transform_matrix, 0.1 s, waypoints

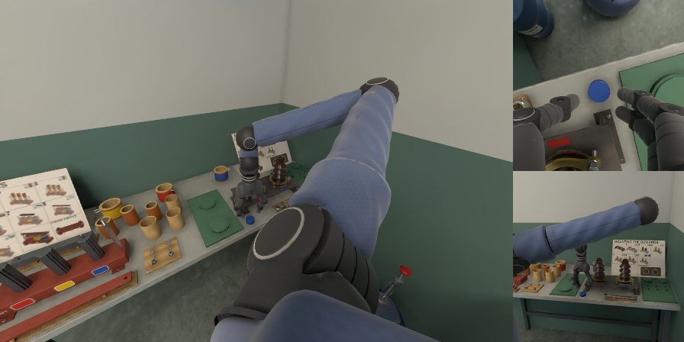R 331 -612 60, 0 1 -100, 82 57 0, 54, tips 0 -39 176, 15 37 178, -15 38 178. Base. Head -68 32. Camera 85 -92 642, 32 -78 -53, -93 -38 0
matrix: -0.571 0.821 -0.003 0.331 0.821 0.571 0.010 -0.612 0.009 0.003 -1.000 0.060; gripper: 0.054; thumb: 0.000 -0.039 0.176; index: 0.015 0.037 0.178; middle: -0.015 0.038 0.178
base: 0.000 0.000 0.000
head: -1.182 0.557

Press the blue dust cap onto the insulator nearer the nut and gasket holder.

matrix: -0.566 0.824 0.000 0.331 0.824 0.566 0.010 -0.612 0.009 0.005 -1.000 0.028
base: 0.000 0.000 -0.001
head: -1.180 0.558
